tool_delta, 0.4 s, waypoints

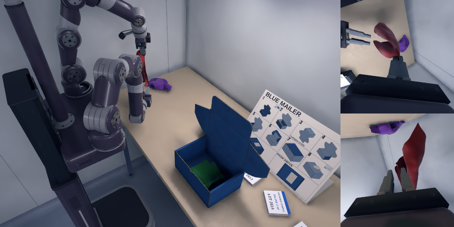R -157 785 1106, 11 0 99, -99 0 11, 22. L -157 596 1181, -2 93 37, -3 -37 93, 2. Base. Camera 951, -2 66 75, 100 3 0

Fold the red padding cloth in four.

R501500515 L500500500500500500501 B500500500
